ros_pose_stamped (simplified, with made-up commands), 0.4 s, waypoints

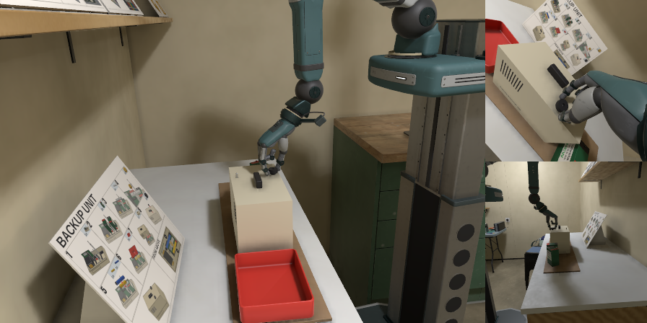R 483 31 185, 0 -3 -100, 100 8 0, 11, tips 5 30 125, 24 68 126, 6 43 70. Camera 785 1007 587, -20 -92 -35, -97 23 -5
pose: {position: {x: 0.4834, y: 0.0311, z: 0.1852}, orientation: {x: 0.680, y: 0.733, z: -0.008, w: 0.010}}
gripper: {position: 0.0107}
thumb: {thumb_x: 0.0053, thumb_y: 0.0298, thumb_z: 0.1249}
index: {index_x: 0.0237, index_y: 0.0677, index_z: 0.1259}
middle: {middle_x: 0.0063, middle_y: 0.0433, middle_z: 0.0702}

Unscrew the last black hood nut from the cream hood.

pose: {position: {x: 0.4835, y: 0.0312, z: 0.1852}, orientation: {x: 0.680, y: 0.733, z: -0.008, w: 0.010}}
gripper: {position: 0.0000}
thumb: {thumb_x: 0.0161, thumb_y: 0.0409, thumb_z: 0.1224}
index: {index_x: 0.0163, index_y: 0.0552, index_z: 0.1233}
middle: {middle_x: 0.0063, middle_y: 0.0432, middle_z: 0.0702}
